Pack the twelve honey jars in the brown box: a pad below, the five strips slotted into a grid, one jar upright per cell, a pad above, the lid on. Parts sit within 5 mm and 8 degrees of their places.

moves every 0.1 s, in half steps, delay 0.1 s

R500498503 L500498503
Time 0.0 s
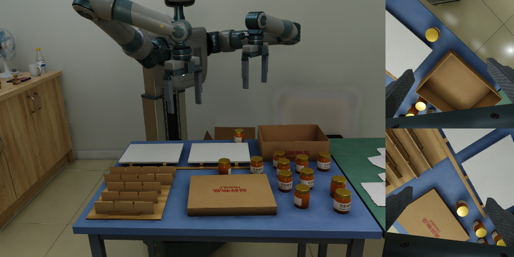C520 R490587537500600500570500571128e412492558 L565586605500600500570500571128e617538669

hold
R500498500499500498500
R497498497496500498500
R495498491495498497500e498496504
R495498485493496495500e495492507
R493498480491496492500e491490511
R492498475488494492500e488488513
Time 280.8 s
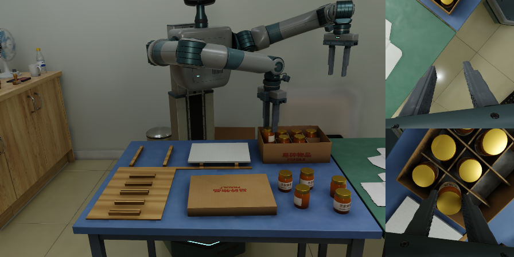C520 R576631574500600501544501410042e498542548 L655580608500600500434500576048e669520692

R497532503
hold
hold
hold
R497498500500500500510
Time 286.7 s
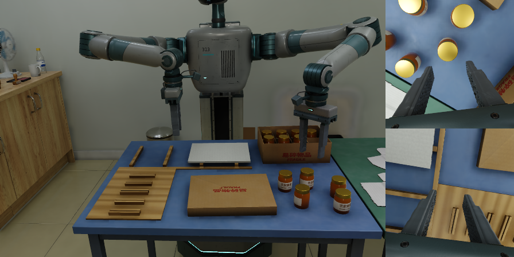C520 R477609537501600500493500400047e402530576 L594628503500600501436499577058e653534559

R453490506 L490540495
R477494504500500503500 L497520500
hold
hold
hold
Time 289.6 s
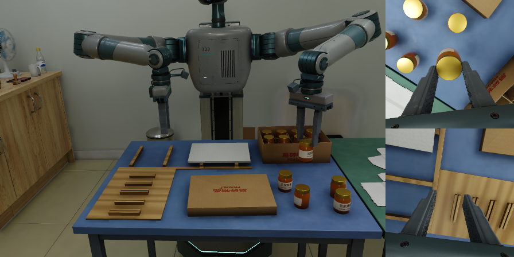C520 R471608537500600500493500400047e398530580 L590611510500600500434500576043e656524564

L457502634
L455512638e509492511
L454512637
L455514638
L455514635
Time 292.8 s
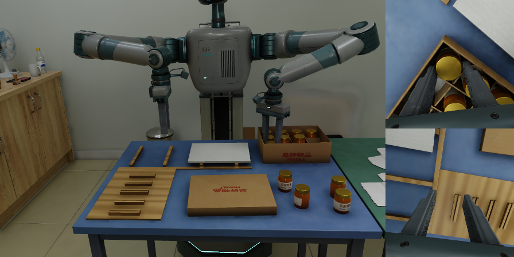C520 R471609537500600500493500400047e398530580 L574637559500600500434500576047e652536558

L500444497
L499412490e507442518
L499404464499500498503e504436517
L497424426e497450508
L496460390e488478495
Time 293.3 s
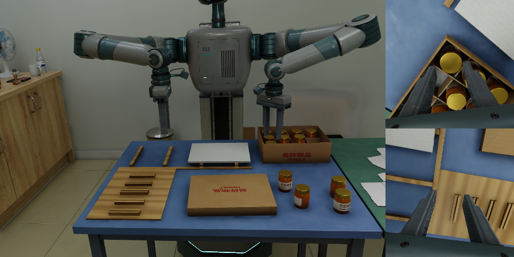C520 R471608537500600500493500400047e398530580 L574624556500600500434500576050e654526561

L496490366e476500481
L497508358500500500504e467512473
L496516356e459516467
L494518355
L496518354
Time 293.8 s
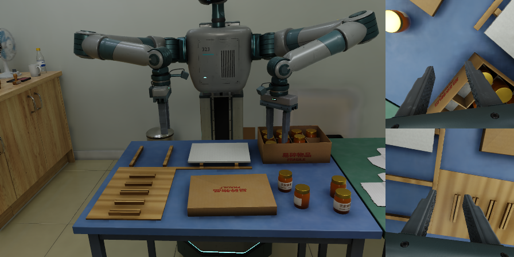C520 R471609537500600500493500400047e398530580 L574623529500600501434499575054e648527557

L497524358497500500504
L497532364
L497542389
L499548425
L499540462
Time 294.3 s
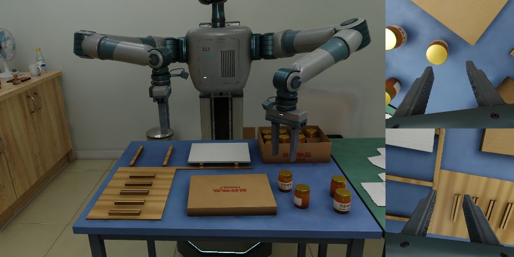C520 R470609537500600500493500400047e398530580 L573629503500600501434499575058e638535549

L500526484
hold
hold
hold
hold
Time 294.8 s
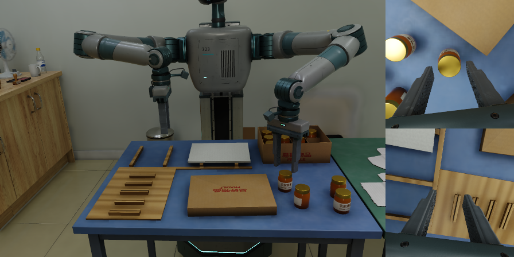C520 R471608537500600500493500400047e398530580 L573633499500600500434500575058e636537548

L500510503e490502495
L500522503
L500532503
L501534502
L500526500
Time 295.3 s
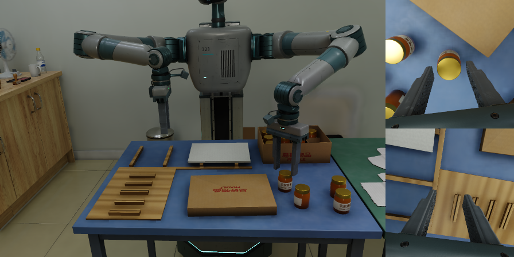C520 R470609537500600500493500400047e398530580 L573638499500600500434500576058e635538548

hold
hold
L501498502500500500472
hold
hold
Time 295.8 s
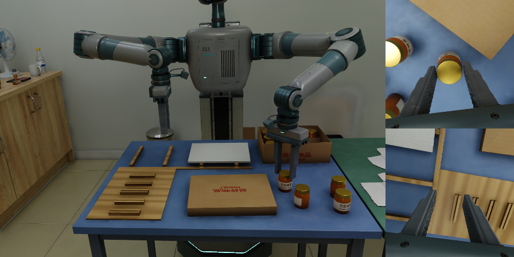C520 R471609537500600500493500400047e398530580 L573640499500600500434500576043e635539547

hold
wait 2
L500482503
L500464503
L498428501
L500398503
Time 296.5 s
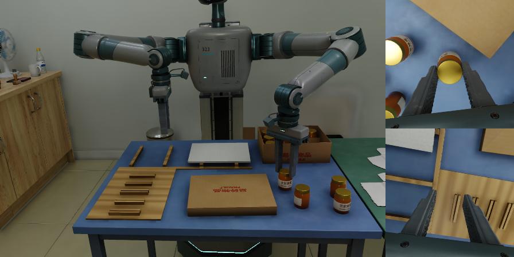C520 R471609537500600500493500400047e398530580 L573636499500600500434500576043e636537548

L502372509500498500500
L504364517500496500500e517430523
L512382548500488500500e533434532
L522412581500480500500e549444542
L532452612500472500500e566464549
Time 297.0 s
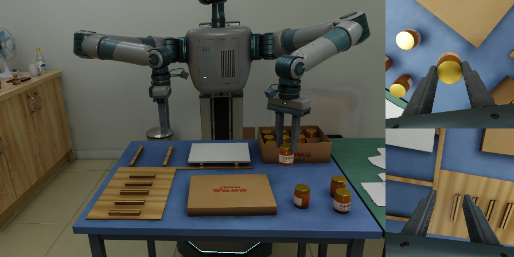C520 R470609537500600500493500400047e398530580 L574613504500600499431501572043e642524554

L538482628501466502500e571480552
L540502637503464500500e571492552
L540510639503464500500e570498554
L539514641503464500500e567504554
L539514641502464499500e564506553
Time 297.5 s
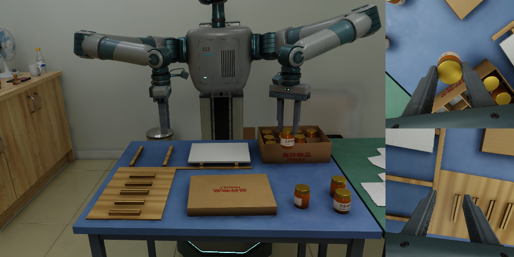C520 R471609537500600500493500400047e398530580 L582612530500600499416500554043e656521565

L537514639502464499500e560508552
L536512632502466499500e556512550
L528510607501472502500e544514542
L521508580503480500500
L512504548
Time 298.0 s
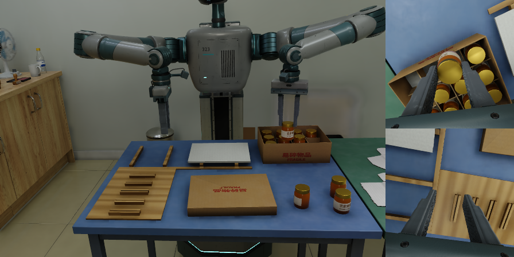C520 R471608537500600500493500400047e398530580 L588614553500600499406500535043e667523575

L505500525502494499500
hold
hold
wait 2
L500508503
L498524501
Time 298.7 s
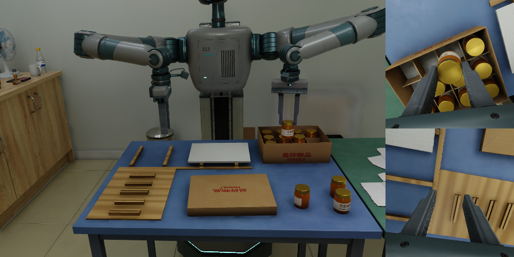C520 R471609537500600500493500400047e398530580 L589615556500600500405500532043e668524576

L498550501
L500574500
L501590502e488548474
L500596503e492560475
R500498503 L500580503e494560481
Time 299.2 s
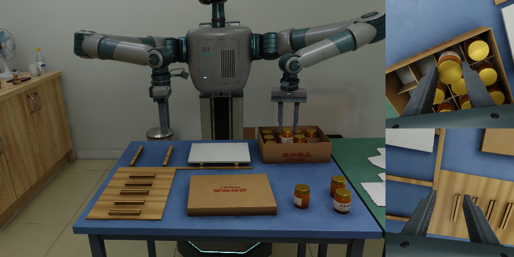C520 R471608537500600500493500400047e398530580 L589627556500600500405500532043e667532572

L498558504e497556487
L498530501
hold
hold
L500498503
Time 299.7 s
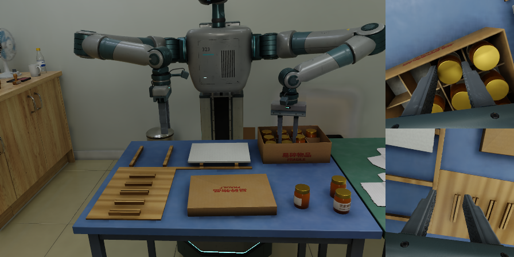C520 R471608537500600500493500400047e398530580 L589637556500600500405500532043e667539570

hold
hold
L500500503500500500510
L500500503500500500505
hold
hold
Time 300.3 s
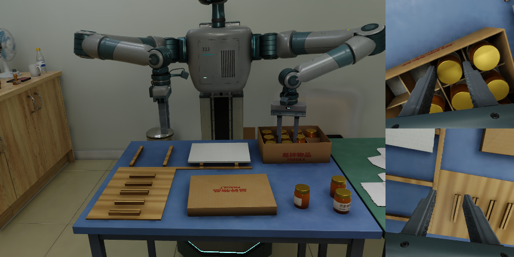C520 R471608537500600500493500400047e398530580 L589637556500600500405500532048e667539571

L500490503
L500472503
L500442497
L502410487
L512402461500500500503e511450522
L526424423e510460518
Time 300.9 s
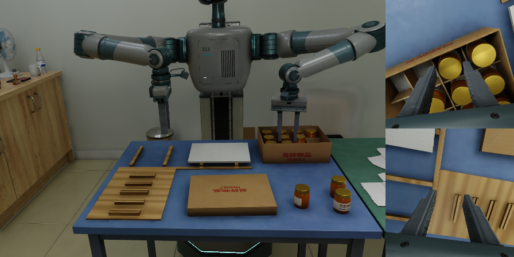C520 R471608537500600500493500400047e398530580 L589628555500600500405500532049e668533573

L537458389e498476504
L545488367
L547506360
L547512358
L547514358497500500504
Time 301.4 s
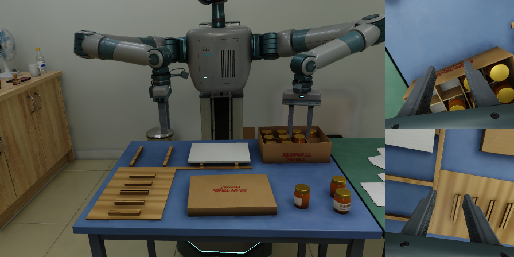C520 R471609537500600500493500400047e398530580 L597622532500600501405500532051e667532572

L547514358e463512460
L547516358497500500506e455512454
L548516356e449514449
L547520358e442522444
L545528362
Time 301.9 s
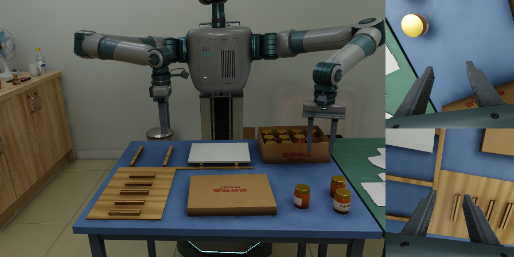C520 R471608537500600500493500400047e398530580 L606625504499600501405499532057e659534564

L537538387
L524546424
L513540460
L504526486
hold
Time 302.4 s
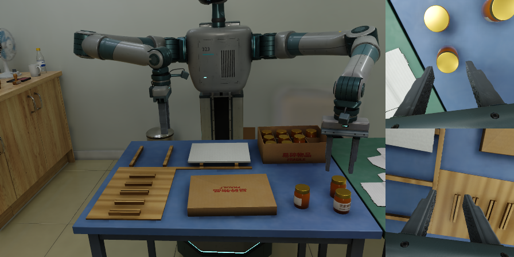C520 R471609537500600500493500400047e398530580 L612632486500600501405499532057e652540557

hold
hold
hold
L498510501
L498522501
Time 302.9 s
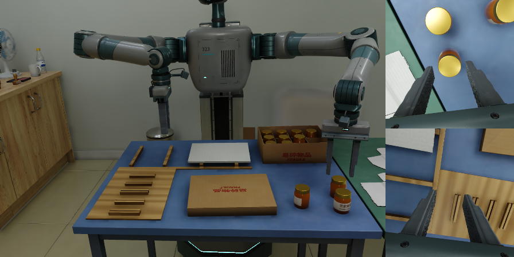C520 R471608537500600500493500400047e398530580 L612634485500600500405500532057e652541557

L498534501
L498534501
L500526503
hold
hold
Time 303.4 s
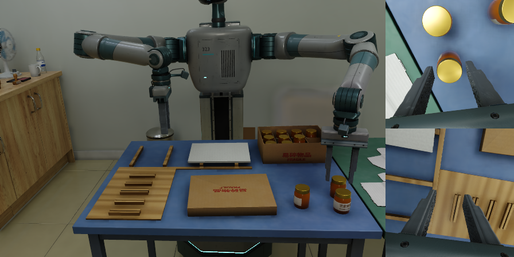C520 R471608537500600500493500400047e398530580 L612640485500600500405500532057e651544556

L500498503500500500474
hold
L498498501
hold
hold
hold
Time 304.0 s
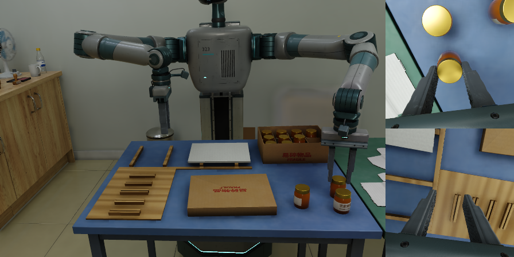C520 R471608537500600500493500400047e398530580 L612640485500600500405500532043e651544556

L500484503
L500464503
L498428501
L500396503
L498370507e505438512
L497364518e510434518
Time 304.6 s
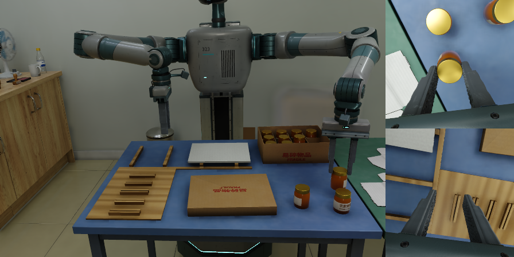C520 R471608537500600500493500400047e398530580 L612627485500600500405500532043e652538558

L495380549e526440530
L492408583e545452546
L490448614e559472557
L487478632e563484562
L487500642e560494562
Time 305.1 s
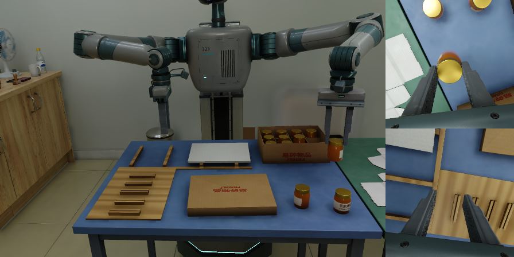C520 R471608537500600500493500400047e398530580 L611610500500600499405500532043e662528568

L484508645
L486510646
L486512646
L486510646
L484512645
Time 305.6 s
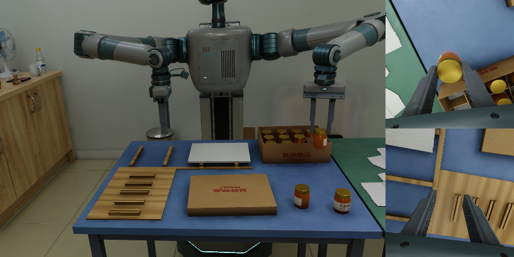C520 R471608537500600500493500400047e398530580 L608612528500600499405500532043e674530581

L484510642e536514548
L485510634e533512545
L487508611e524508535
L489506583
L493504551
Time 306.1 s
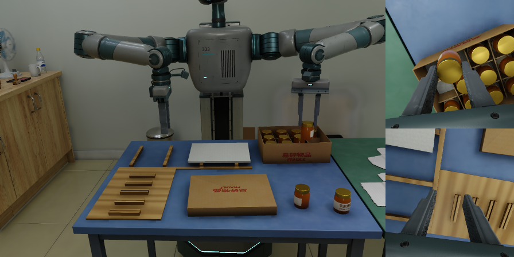C520 R471608537500600500493500400047e398530580 L605614552500600500405500532043e680532590

hold
hold
hold
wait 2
L496506501
L493520501
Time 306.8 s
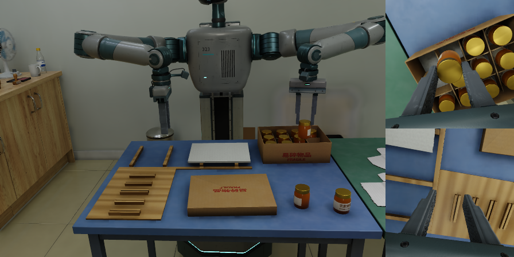C520 R471608537500600500493500400047e398530580 L605615555500600500405500532043e681533591

L493548501
L494572502
L498590504e492532478
L500594503e486534475
L500580503e490528479
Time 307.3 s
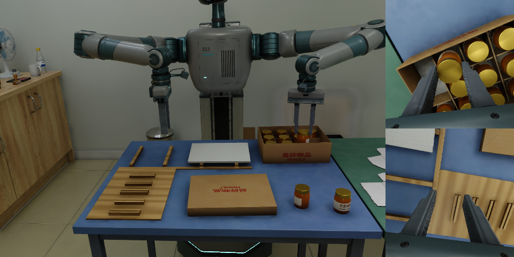C520 R471608537500600500493500400047e398530580 L604629555500600501405500532043e679538587

L500558503
hold
L500512503
hold
hold
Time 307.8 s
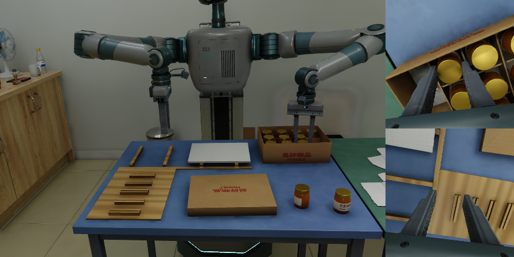C520 R471608537500600500493500400047e398530580 L604637555500600500405500532043e679541585

L498498501
hold
hold
L498498501500500500510
L498498501500500500505
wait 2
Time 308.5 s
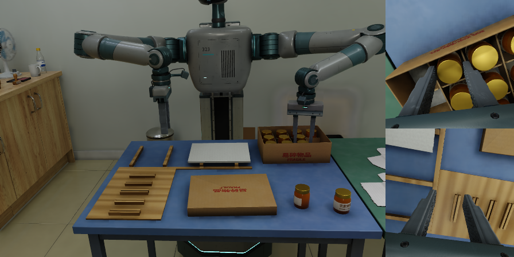C520 R471608537500600500493500400047e398530580 L604637555500600500405500532048e678541585

L500496503
L500482503
L498462501
L496428495
L493404482499498498500e497456503
L483410449499494498500e478452477
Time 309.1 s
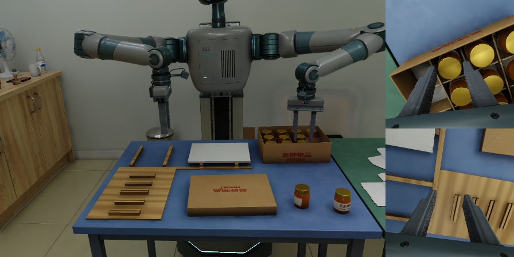C520 R471608537500600500493500400047e398530580 L604628554500600500405500532048e679537587

L470436413500492500503e455454447
L461470383500488500500
L455494367500488500500
L456506362500488500500
L456510362500488500503e418498413
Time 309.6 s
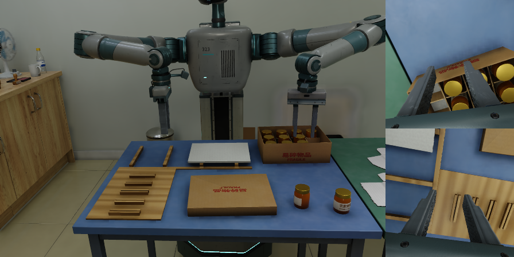C520 R471609537500600500493500400047e398530580 L597621532500600501403500525051e668531574

L456512362497486500500e412500415
L454512360497486500500e409506418
L454514360497486500500e403508420
L454514360497488500503
L456516362497488500500
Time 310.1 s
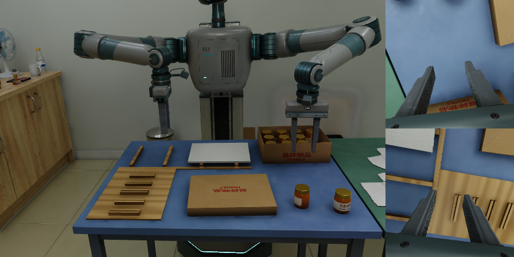C520 R471608537500600500493500400047e398530580 L589624505500600501401500516057e650532558

L456516362497486500500
L457522366497486500500
L461532378497488500500
L473540410497492500500
L483544446
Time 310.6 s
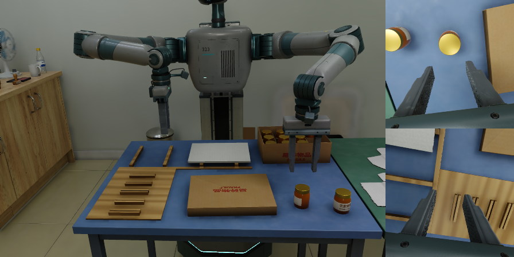C520 R470609537500600500493500400047e398530580 L580629479500600501400500508057e630539545

L493532477
hold
hold
hold
L501500502
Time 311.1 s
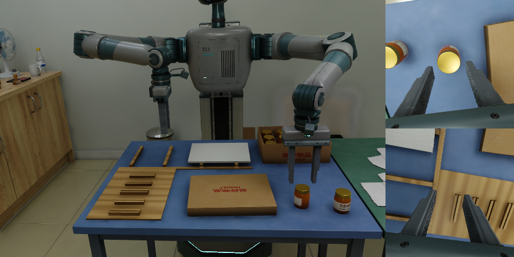C520 R471608537500600500493500400047e398530580 L580633476500600500400500507057e627542544

hold
hold
L501510502
L501522502
L500534503
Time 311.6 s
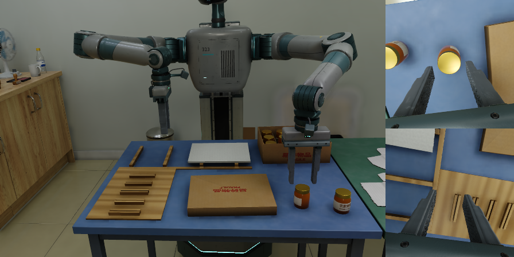C520 R471608537500600500493500400047e398530580 L580635476500600500400500507057e627543544

L498536501
L500526503
hold
hold
L501498502500500500474
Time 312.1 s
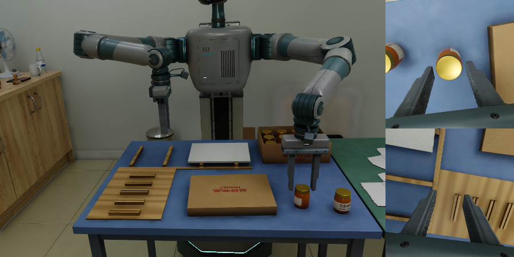C520 R471608537500600500493500400047e398530580 L580640476500600500400500507057e626546543

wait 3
L500498503
hold
hold
L500482503
L500460503
